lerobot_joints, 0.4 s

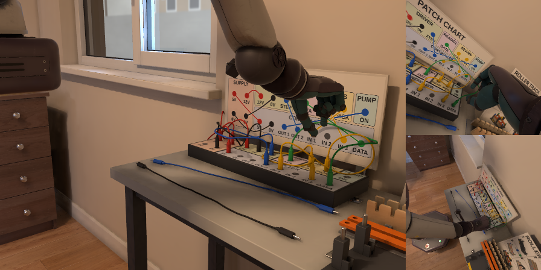R joints 63 60 22 100 -59 -36 9, 559 -300 166, 46 -1 -89, 89 -3 46, 9, tips 15 30 124, 15 63 125, 6 44 75, -10 40 66, -22 39 60. Torso joints 777. Base. Camera -98 -701 332, 64 73 -25, 75 -66 1
{"j1.pos": 62.6, "j2.pos": 60.1, "j3.pos": 21.6, "j4.pos": 99.6, "j5.pos": -59.4, "j6.pos": -36.4, "j7.pos": 9.3, "grip.pos": 9, "thumb_x.pos": 15.2, "thumb_y.pos": 29.6, "thumb_z.pos": 124.2, "index_x.pos": 15.2, "index_y.pos": 63.3, "index_z.pos": 124.8, "middle_x.pos": 6.4, "middle_y.pos": 43.8, "middle_z.pos": 74.5, "ring_x.pos": -9.9, "ring_y.pos": 39.9, "ring_z.pos": 66.1, "little_x.pos": -21.7, "little_y.pos": 39.0, "little_z.pos": 59.8, "t1.pos": 777.1, "forward.pos": 0.0, "left.pos": 0.0, "turn_left.pos": 0.0}

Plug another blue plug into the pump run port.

{"j1.pos": 58.4, "j2.pos": 62.8, "j3.pos": 19.0, "j4.pos": 87.9, "j5.pos": -79.9, "j6.pos": -17.0, "j7.pos": 28.7, "grip.pos": 9, "thumb_x.pos": 15.3, "thumb_y.pos": 29.6, "thumb_z.pos": 124.2, "index_x.pos": 14.8, "index_y.pos": 63.7, "index_z.pos": 124.8, "middle_x.pos": 6.3, "middle_y.pos": 43.6, "middle_z.pos": 74.6, "ring_x.pos": -10.0, "ring_y.pos": 40.0, "ring_z.pos": 66.4, "little_x.pos": -21.4, "little_y.pos": 39.1, "little_z.pos": 59.4, "t1.pos": 777.1, "forward.pos": 0.0, "left.pos": 0.0, "turn_left.pos": 0.0}
